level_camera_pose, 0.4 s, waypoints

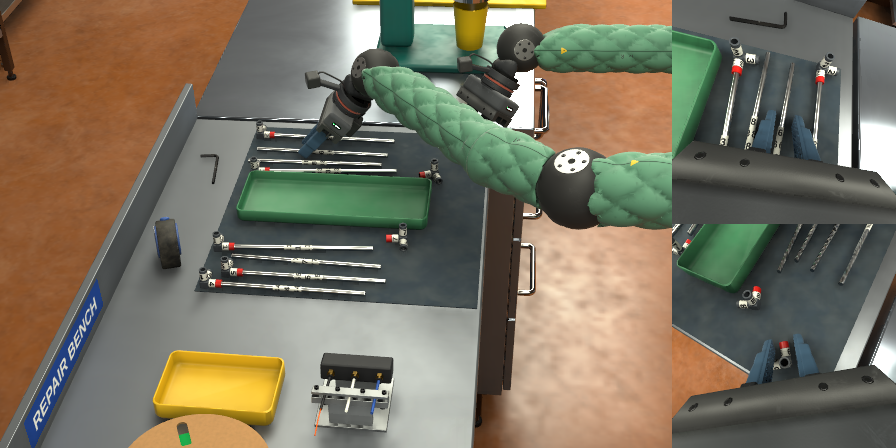R 179 1088 1691, -55 78 -31, -49 0 87, 27. L -103 1092 1716, -63 77 11, 16 -1 99, 24. Camera 1990, -3 60 80, 100 5 0
R545772673445578469451500587027 L474773679437577511516499599024

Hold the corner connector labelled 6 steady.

R545772673445578469451500587000
